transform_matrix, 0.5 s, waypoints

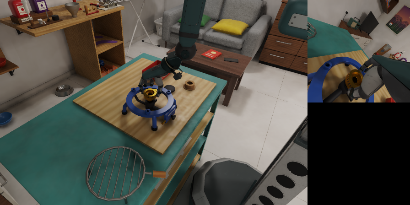R 473 313 113, 3 6 -100, 84 55 6, 33, tips 15 13 124, 15 78 125, 6 45 63. Camera 9 757 605, 54 -54 -65, -70 -71 2
matrix: -0.549 0.835 0.032 0.473 0.835 0.547 0.056 0.313 0.029 0.058 -0.998 0.113; gripper: 0.033; thumb: 0.015 0.013 0.124; index: 0.015 0.078 0.125; middle: 0.006 0.045 0.063

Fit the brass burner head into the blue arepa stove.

matrix: -0.545 0.838 0.030 0.475 0.838 0.543 0.050 0.311 0.025 0.053 -0.998 0.100; gripper: 0.018; thumb: 0.016 0.027 0.122; index: 0.016 0.065 0.123
